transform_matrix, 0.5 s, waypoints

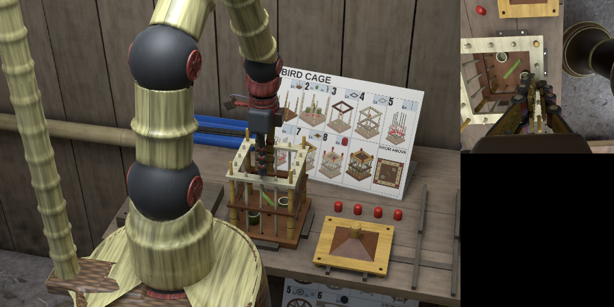R 469 -89 235, -2 1 -100, -100 6 2, 5. Base. Camera -889 -359 1261, 79 20 -58, 22 -97 -4
matrix: -0.065 -0.998 -0.017 0.469 -0.998 0.065 0.011 -0.089 -0.010 0.018 -1.000 0.235; gripper: 0.005
base: 0.000 0.000 0.000

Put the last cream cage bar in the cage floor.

matrix: -0.064 -0.998 -0.007 0.469 -0.998 0.064 0.002 -0.089 -0.001 0.007 -1.000 0.219; gripper: 0.017
